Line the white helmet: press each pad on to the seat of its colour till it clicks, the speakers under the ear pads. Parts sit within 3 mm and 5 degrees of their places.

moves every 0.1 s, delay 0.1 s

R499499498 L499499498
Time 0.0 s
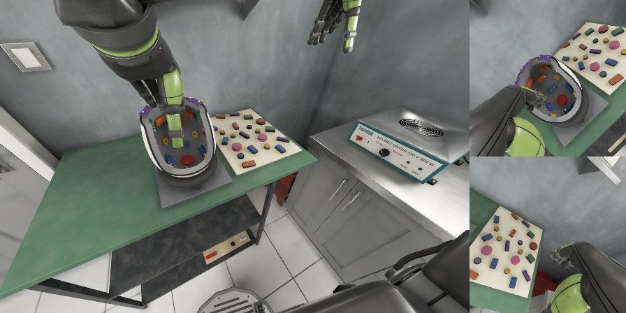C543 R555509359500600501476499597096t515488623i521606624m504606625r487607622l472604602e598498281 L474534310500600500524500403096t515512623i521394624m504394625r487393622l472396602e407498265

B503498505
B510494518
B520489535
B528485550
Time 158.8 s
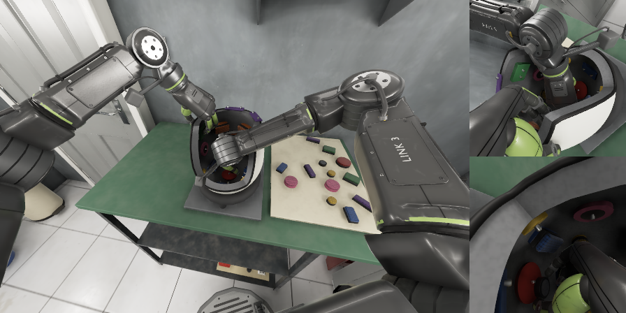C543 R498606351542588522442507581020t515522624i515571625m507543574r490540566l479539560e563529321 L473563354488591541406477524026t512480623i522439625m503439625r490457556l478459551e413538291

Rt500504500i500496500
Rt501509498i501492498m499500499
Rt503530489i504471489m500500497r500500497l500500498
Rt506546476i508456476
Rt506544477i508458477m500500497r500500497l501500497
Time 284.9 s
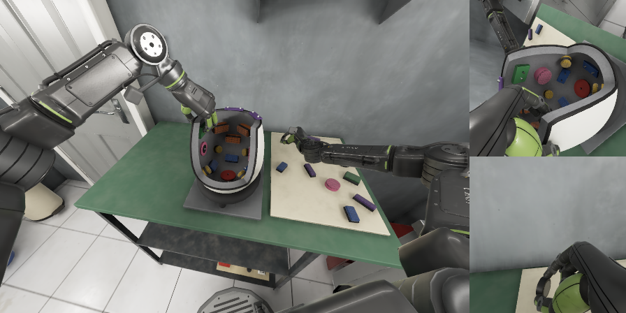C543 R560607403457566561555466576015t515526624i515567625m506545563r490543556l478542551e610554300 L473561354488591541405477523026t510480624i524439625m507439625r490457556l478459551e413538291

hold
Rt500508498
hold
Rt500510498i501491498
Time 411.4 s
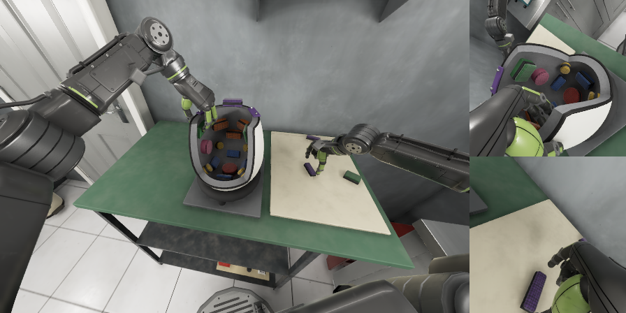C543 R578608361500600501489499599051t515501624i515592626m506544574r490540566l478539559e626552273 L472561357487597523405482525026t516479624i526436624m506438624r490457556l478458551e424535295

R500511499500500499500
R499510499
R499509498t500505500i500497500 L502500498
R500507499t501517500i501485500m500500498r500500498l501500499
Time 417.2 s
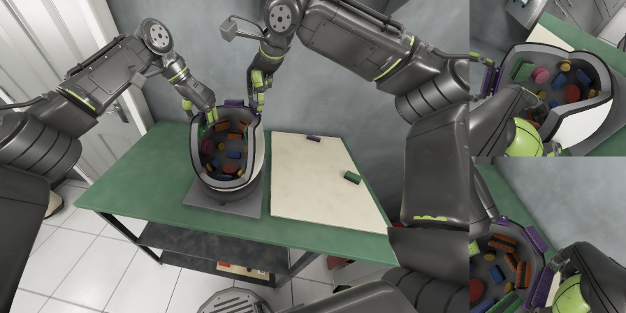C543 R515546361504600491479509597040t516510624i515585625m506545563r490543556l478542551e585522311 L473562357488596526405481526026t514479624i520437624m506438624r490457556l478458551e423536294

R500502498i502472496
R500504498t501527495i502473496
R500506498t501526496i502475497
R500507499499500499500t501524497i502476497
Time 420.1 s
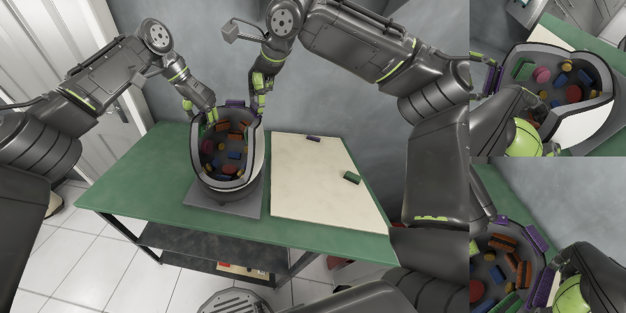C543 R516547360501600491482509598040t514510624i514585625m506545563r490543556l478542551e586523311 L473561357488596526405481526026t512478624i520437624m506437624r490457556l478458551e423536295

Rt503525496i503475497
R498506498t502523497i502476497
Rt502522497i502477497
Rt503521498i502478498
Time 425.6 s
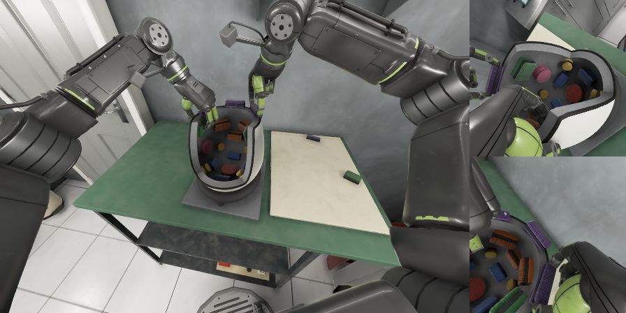C543 R516549358501599490485510598035t514518623i515591623m506544564r490543557l478542551e586522311 L473561357488596526405481526026t512478624i520437624m505437624r490457556l478458551e423535294

R500507494t507545481i508433477 L497505498
R500509495499500499500t506538485i506437484 L497506497
R500510496t506533488i506439488 L496506497
Rt505529491i506441491
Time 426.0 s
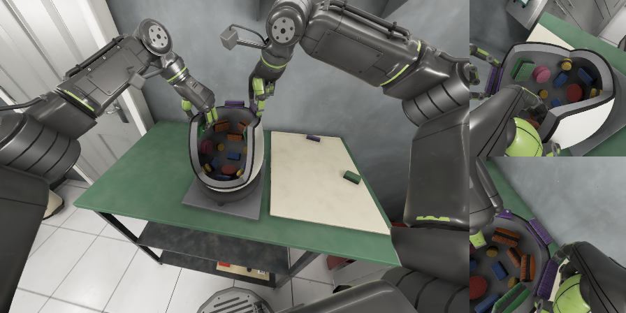C543 R516549357501600491484510598032t515524622i515598621m506545563r490543556l478542551e587523310 L472562357488596527405481526026t512478624i520437624m505437624r490457556l478458551e422536295

Rt503530490i505444492 L496506498
Rt504534488i508441490
Rt506541483i510436485
Rt507543481i511433483
Rt506544479i509430480
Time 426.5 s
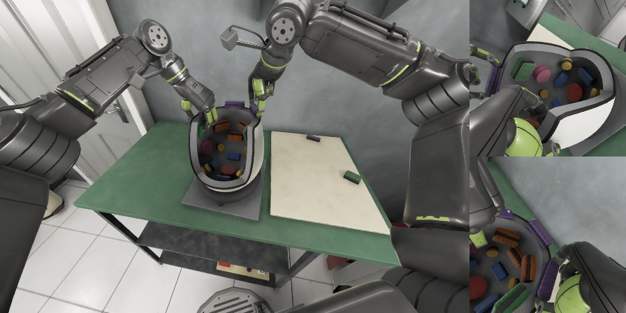C543 R516549357501600491484510598032t514524622i514598621m506545563r490543556l478542551e588523311 L472562358488596527405481526026t511478624i520437624m505437624r490457556l478458551e422536295

R501509498
hold
Rt506541481
hold
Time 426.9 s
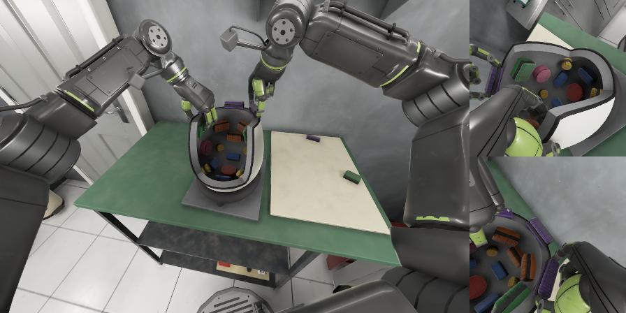C543 R516550357501600490484510598031t515527622i514601620m506545563r490543556l478542551e588523311 L472562358488596527405481526026t512478624i520437624m505437624r490457556l478458551e422536295

Rt506539483
L498506499
R501507499 L499505499
R501506500t506540481 L499504499
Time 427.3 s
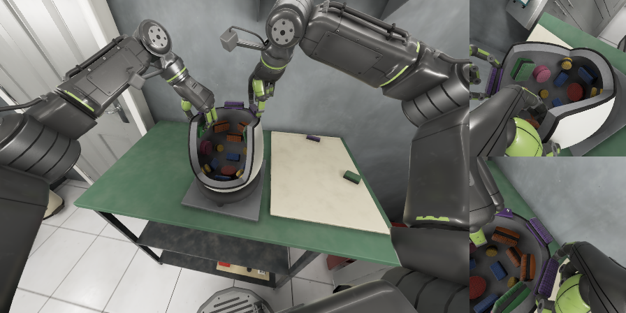C543 R516550357501600490484510598030t515527622i515601620m506545563r490543556l478542551e588523311 L472562358488596527405481526026t512478624i520437624m505437624r490457556l478458551e422536295

R500505500 L500503500
L501502500
R500504500 L502501500
R500503500 L503500500
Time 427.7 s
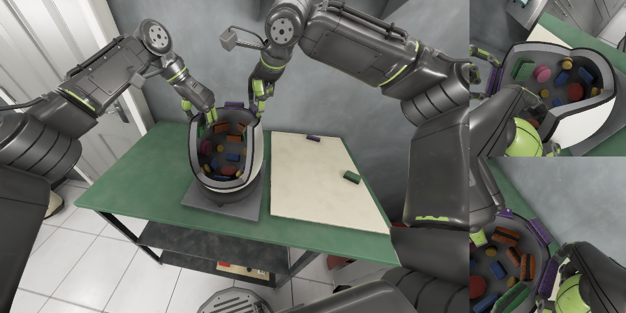C543 R516550357502599489484511598030t514527622i514601620m506545563r490543556l478542551e587523311 L472562358488596526405481526026t512478624i520437624m505437624r490457556l478458551e423536295

R500502500 L503500499
Rt509541480i510427480
hold
hold
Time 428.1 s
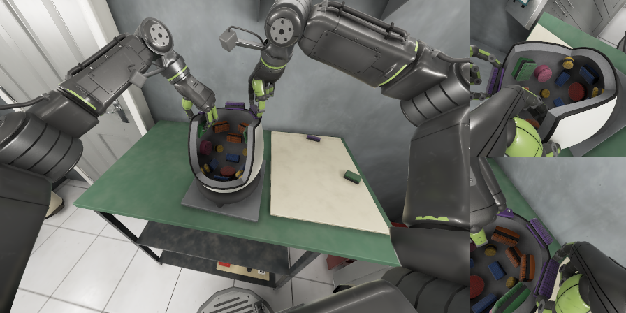C543 R516550356502599489485511598031t513527622i513600620m506545563r490543556l478542551e587523311 L473561358488596526405481526026t512478624i520437624m505437624r490457556l478458551e423536295

R500499499
hold
hold
hold
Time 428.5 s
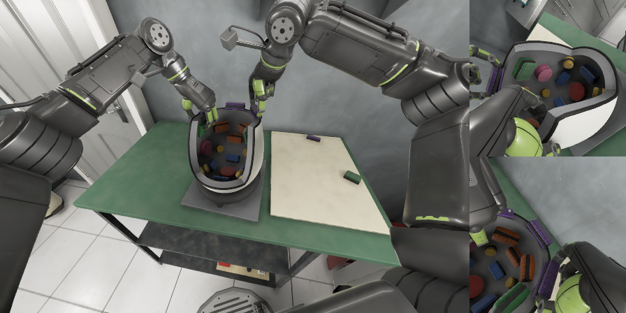C543 R516550356502599489484511598031t514526622i512600620m506545563r490543556l478542551e588523310 L473561357488596526406481526026t511478624i520438624m505437624r490457556l478458551e423535295

hold
R500499499500500500500 Lt506447473
hold
R499499499
hold
Rt506527490i506453497
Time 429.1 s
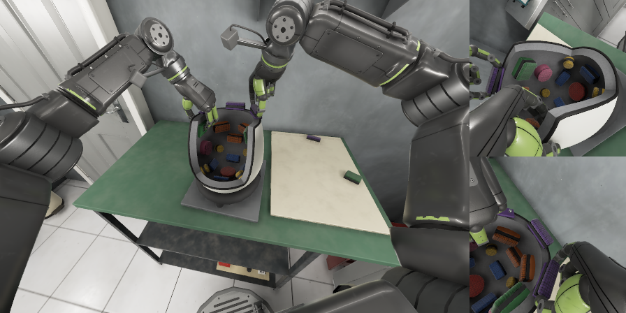C543 R516550356502599488483512598031t514526623i512600620m506545563r490543556l478542551e588523310 L473561357488596526406481526026t512478624i520438624m505437624r490457556l478458551e423535295

Rt501505499i501492502
Rt500499500i500502500
Rt499499500i499506498
Rt500490501i500507500m500500502r500499501l500499501
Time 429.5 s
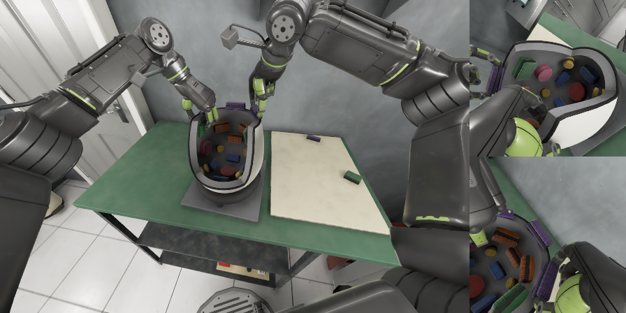C543 R516550356502599489484512598034t514522623i512599621m506545563r490543556l478542551e587523310 L473561357488596526406481527026t512478624i520438624m505437624r490457556l478458551e423535294

Rt501480501i502502503m500499506r500498504
Rt501481501i503494505l501498505
R500499498t501489500i503488504m500500506r500499507l500499503
R500497499i501489502m500500506r500499505l500499503
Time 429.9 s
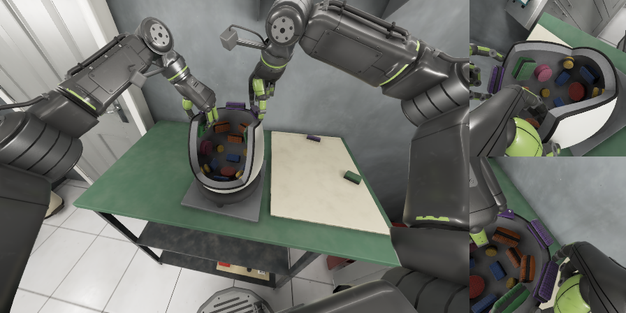C543 R516550356502599489484512598052t515506624i514604623m506544568r490541559l478541553e588523310 L473561357488596526406481527026t512478624i520438624m505437624r490457556l478458551e423535294

R499493500i500491501r500500504l500499504
R498490503501501500500i500492501m500500503r500500502
R499489510i501493501r500500502l501500503
R500490512i501495501m500500501
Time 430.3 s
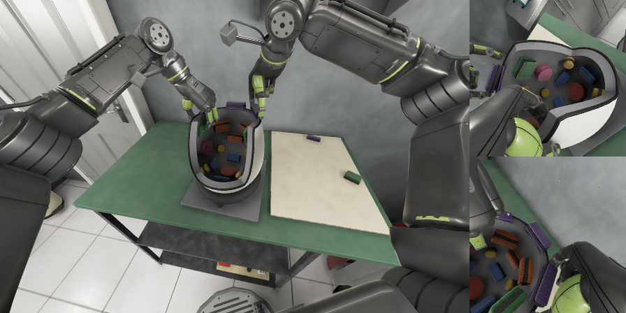C543 R516548357502599489485511598050t515503624i515593625m506544573r490541565l478539558e586522310 L473561357488596526406481527026t512478624i520438624m505437624r490457556l478458551e423535294

R500495507i500500501l500500501
Ri500502500
hold
Rt500511500i500491499
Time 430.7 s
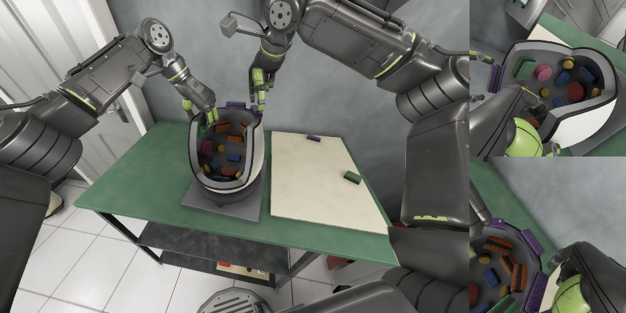C543 R516545361502599489485511598049t515503624i515590626m506544574r490540566l479539559e585521311 L473561357488596526406481527026t512479624i520438624m505437624r490457556l478458551e423536294

Rt500513500i500488500 L501500498
Rt500513500i500487500 Lt507446473
Rt500504500i500496500
Rt501519498i502481497m500500498r500500498l501500499
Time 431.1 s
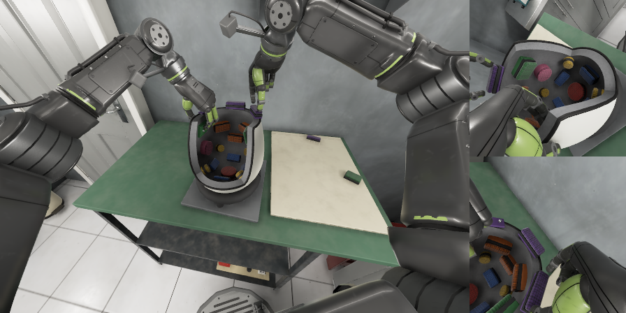C543 R516545361502599489485511598033t515513624i515579625m506544574r490540566l478539559e585521311 L473561357488596526406481527026t512479624i520438624m505437624r490457556l478458551e423536295

Rt503538489i504464488m500500497r500500497l501500497
Rt506555476i507451475m500500497
Rt501501500i499513503m500500502r500500502l500500501
Rt502486503m500500502r500500502l500500502
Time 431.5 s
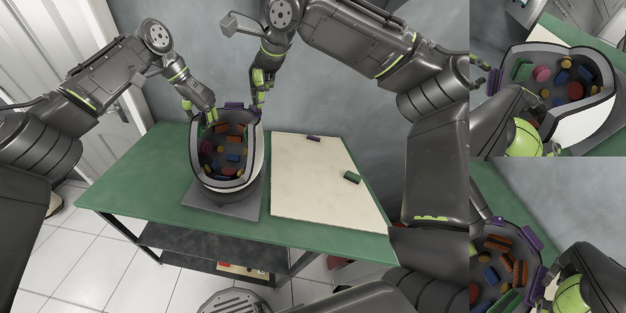C543 R516545360502599489485511598000t513532621i519543614m506544572r490540563l479539557e585521312 L473561358488596526405481526026t514479624i520438624m505438624r490457556l478458551e423536295

R499503501t502483504i496529510m500500502
R500504498t501487502i498513502m500500501r500500501l500500501
R501504497t501493501i499505501 L502500499
R501505497t500497501 L500501498
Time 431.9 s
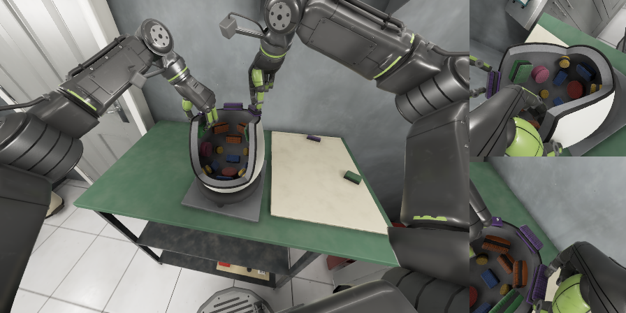C543 R516546361502599489485511598024t515519624i515572625m506544574r490540566l479539559e585522311 L473562357488596526406481527026t514479624i520438624m505438624r490457556l478458551e424536295

R500506497t500502500 L499502498
R500507497i500501500 L498504498
R499508497 L498504498
R499509498 L498505498
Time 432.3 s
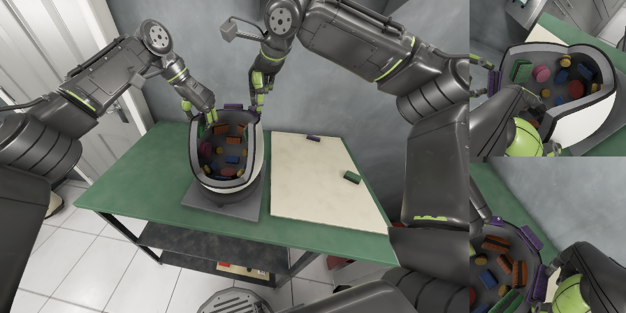C543 R516547361501600491485509598026t515518625i515576626m506544574r490540566l479539559e585522311 L472562357488596526406481527026t513479624i520438624m505438624r490457556l478458551e423536295

R500508498i500499500 L498504498
Ri500498501
hold
Ri501497501
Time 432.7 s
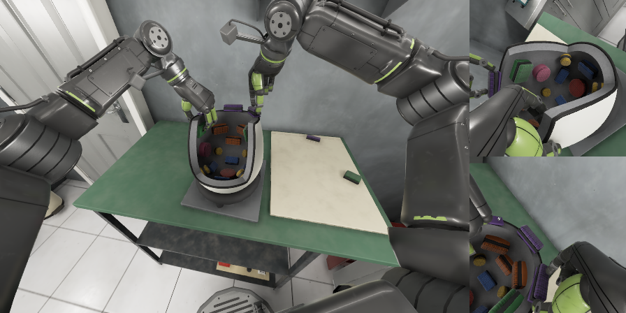C543 R516548361501600491485509598026t515519624i514577625m506544574r490540566l479539559e586523311 L472562358488596526406481527026t513479624i520438624m505438624r490457556l478458551e422536295

R499505497i501496500 L498502497
R499503497i501495500 L501499497
R499501497i501494499 L502497497
R498498497 L502497497
